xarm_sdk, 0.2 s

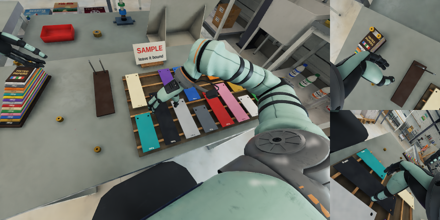R 351 -154 72, -1 0 -100, 11 99 0, 72, tips 13 -3 105, 18 81 106, 3 82 105. L 621 160 148, -18 -70 -69, -33 -62 71, 30, tips 13 -18 104, 20 -60 106, 5 -61 105. Base. Head -26 49. Camera 170 -34 426, 42 -29 -86, -42 -90 9
right.set_servo_cartesian([350.9, -154.2, 72.1, -179.9, -0.3, 173.5])
right.set_gripper_position(756)
right.move_thumb(12.7, -2.8, 104.8)
right.move_index(17.7, 81.0, 105.6)
right.move_middle(3.4, 81.9, 105.3)
left.set_servo_cartesian([621.2, 159.9, 148.1, 134.0, -6.9, -20.8])
left.set_gripper_position(316)
left.move_thumb(12.8, -18.1, 104.3)
left.move_index(19.7, -60.4, 105.6)
left.move_middle(5.3, -60.8, 105.3)
base.move(0.0, 0.0, 0.0)
head.move(-25.7, 48.8)

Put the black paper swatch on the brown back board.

right.set_servo_cartesian([350.3, -153.7, 47.7, -180.2, 0.3, 173.5])
right.set_gripper_position(635)
right.move_thumb(12.7, 0.2, 104.8)
right.move_index(17.7, 78.0, 105.6)
right.move_middle(3.4, 78.9, 105.3)
left.set_servo_cartesian([621.4, 159.6, 148.0, 134.0, -6.8, -20.8])
left.set_gripper_position(318)
left.move_thumb(12.9, -17.2, 104.7)
left.move_index(19.6, -60.5, 105.6)
left.move_middle(5.2, -60.9, 105.3)
base.move(0.1, 0.0, 0.0)
